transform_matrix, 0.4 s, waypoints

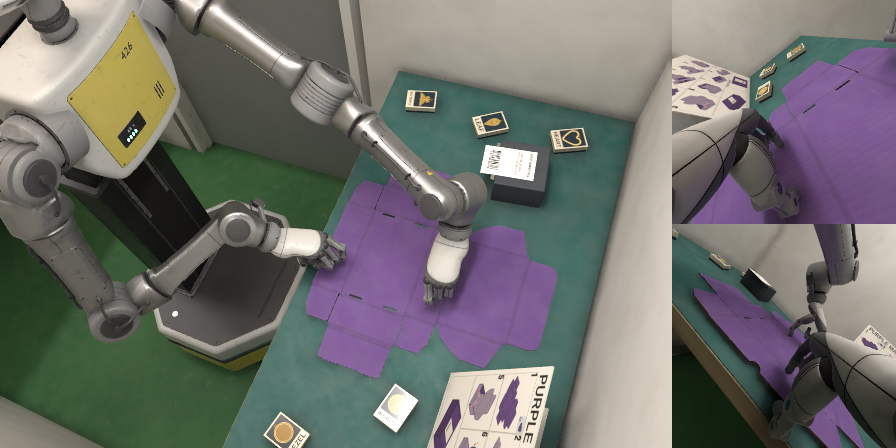R 501 -54 13, 33 0 -94, 90 29 31, 28, tips 15 20 122, 16 82 124, 7 47 81, -11 43 72. L 746 -26 16, 0 -1 -100, -5 100 -1, 42, tips 12 -10 130, 16 -91 132, 7 -47 80, -11 -44 72. Base. Camera 874 -486 1188, -29 39 -87, 91 39 -13
right matrix: -0.276 0.903 0.328 0.501 0.957 0.291 0.001 -0.054 -0.094 0.314 -0.945 0.013; gripper: 0.028; thumb: 0.015 0.020 0.122; index: 0.016 0.082 0.124; middle: 0.007 0.047 0.081; ring: -0.011 0.043 0.072
left matrix: -0.998 -0.055 0.004 0.746 -0.055 0.998 -0.011 -0.026 -0.004 -0.011 -1.000 0.016; gripper: 0.042; thumb: 0.012 -0.010 0.130; index: 0.016 -0.091 0.132; middle: 0.007 -0.047 0.080; ring: -0.011 -0.044 0.072
base: 0.000 0.000 0.000

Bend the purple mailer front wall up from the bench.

right matrix: -0.268 0.888 0.374 0.514 0.958 0.287 0.005 -0.055 -0.103 0.360 -0.927 0.013; thumb: 0.015 0.022 0.122; middle: 0.007 0.047 0.080; ring: -0.011 0.043 0.071
left matrix: -0.999 -0.052 -0.004 0.743 -0.052 0.998 -0.034 -0.025 0.005 -0.033 -0.999 0.004; gripper: 0.045; thumb: 0.012 -0.009 0.131; index: 0.016 -0.092 0.132; middle: 0.007 -0.046 0.080; ring: -0.011 -0.044 0.071
